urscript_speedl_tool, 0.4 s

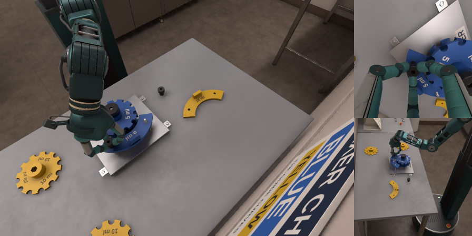R -209 482 222, 1 100 0, 42 -1 91, 18, tips 0 -17 150, 15 9 149, -15 9 151. Base. Camera 575, -3 85 53, 100 3 0

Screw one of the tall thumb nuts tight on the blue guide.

speedl(in_tool([-0.001, 0.000, 0.001, 0.01, -0.01, 2.04]), a=5)
rq_move(238)
set_thumb([0.000, -0.010, 0.010])
set_index([0.013, 0.007, 0.014])
set_middle([-0.013, 0.007, 0.015])
set_base([0.000, 0.000, 0.000])
